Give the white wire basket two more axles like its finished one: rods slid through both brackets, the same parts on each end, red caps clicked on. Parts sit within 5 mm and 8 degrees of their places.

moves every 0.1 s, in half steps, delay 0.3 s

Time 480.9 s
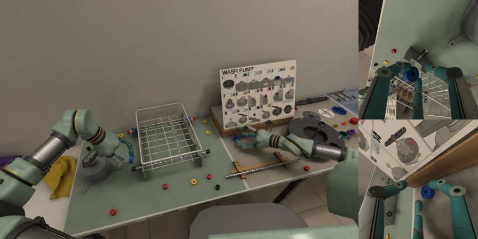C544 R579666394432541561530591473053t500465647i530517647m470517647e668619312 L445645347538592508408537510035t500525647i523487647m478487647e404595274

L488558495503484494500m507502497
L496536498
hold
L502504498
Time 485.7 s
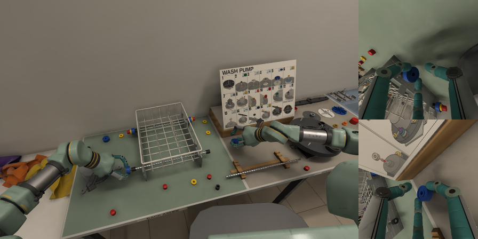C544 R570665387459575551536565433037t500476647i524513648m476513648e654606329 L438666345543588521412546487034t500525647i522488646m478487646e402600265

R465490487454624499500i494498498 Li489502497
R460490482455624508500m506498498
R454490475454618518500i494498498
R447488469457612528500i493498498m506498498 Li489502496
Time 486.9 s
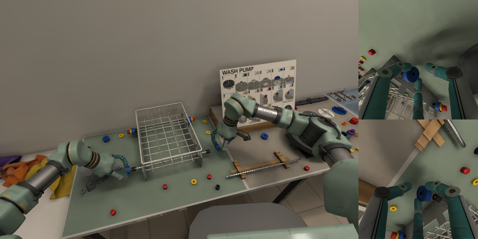C544 R549662374486599494407485465036t500475647i523512646m476513647e619609344 L438666345543588521412546487034t500525647i522488647m478487646e402599264

Ri491500497 Li490502496
Rm509499497
Li490501496
Ri490499497m510499497 Lm510501498
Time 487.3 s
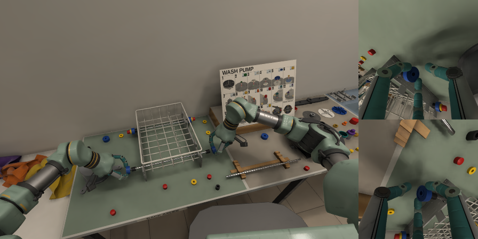C544 R545665372477597494406476476036t500475647i523512647m477512647e621615342 L438666345543588521412546487034t500525647i522488647m478487646e402599264

hold
R498496498500500502500
R490496499500500504500 L500496498500504498500
R486496499499500506500m511499497 L500494500i490501497m511502496
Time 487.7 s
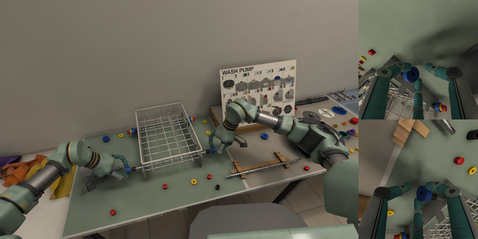C544 R545665372477597494406476477036t500475647i523513647m477512647e621616342 L438666345543588521412546487034t500525647i522488646m478487647e402599265

R486496497i489499497 L504496500
R488496497 L506496501500502498500
R492498497 Li490500497
Rm511499497 L506498499
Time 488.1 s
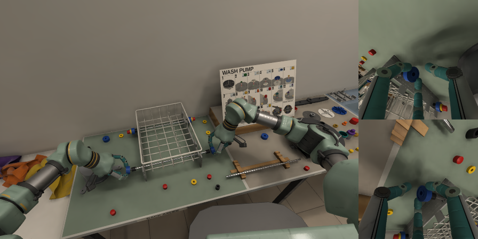C544 R543665372475597494406475477035t500475647i523513647m477512647e620616342 L438666345544587520413547488034t500525647i521488646m478487647e402599265

R500500498i488499497m512499497 Lm511501496
R500500496 L506500499
R500502496i488499496m512498496
R500502496500500504500 L504502498502500496500m511501496
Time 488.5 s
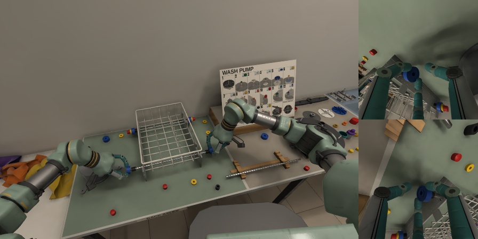C544 R542665372474596493406473477036t500475647i523513647m477513647e619617343 L439666346545587520413548489034t500525647i522488646m478488647e402599265

R500502498497500514500i487499496 L504502498503500486500
R500504498494500523500i487499496 L506504499506500477500
R498506498493500529500 L508506499509500473500m511501496
R492504495493500525500m513498496 L512504501509500475500
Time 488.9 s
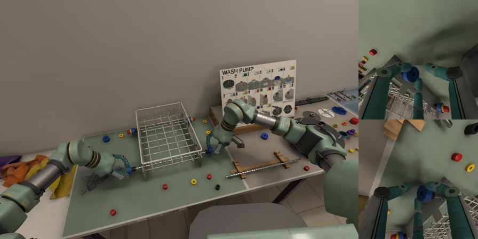C544 R541665371474596494407473477035t500475647i523513647m477513647e619617342 L439666346545587520413548489034t500525647i522487646m478488647e402600265

R488502495496500518500i487499495m513498495 L516502502i489501498
R485500492 L518498504m511501496
R483498492 L522498504
R485498492i486498495m513498495 L520498502
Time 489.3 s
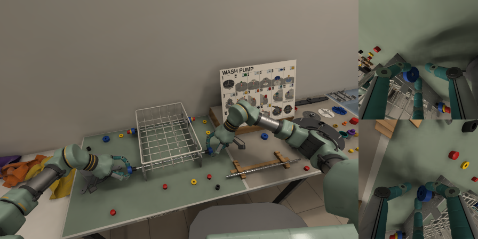C544 R541666371463593491410462477035t500475647i523513647m477513647e622622340 L440667346555581522419558491034t500525647i522487646m478488647e402601264

R490498495 Li489502496
hold
hold
Ri485498495m514498495 Li489502496
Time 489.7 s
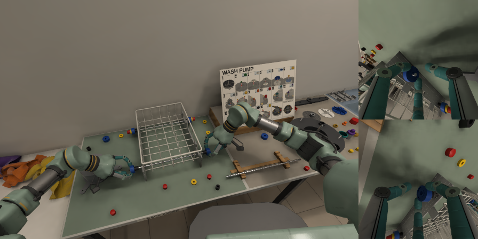C544 R538666370458590489412457478035t500475647i523513647m478513647e621624340 L443667347559577524422562492034t500525647i522487648m479488646e402601265

Lm510500497
hold
Li489503496
Li489503495
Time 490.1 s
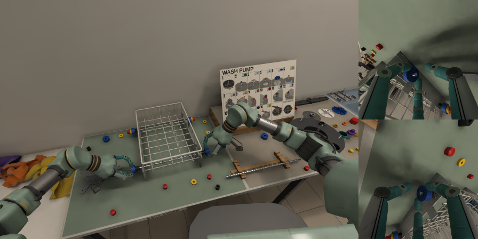C544 R537666370458590489412457478035t500475647i523513647m478513647e621624340 L444667347559577524422562492034t500525647i522487647m479488646e402601265

Ri484498495 L502496498
hold
hold
Rm515498496
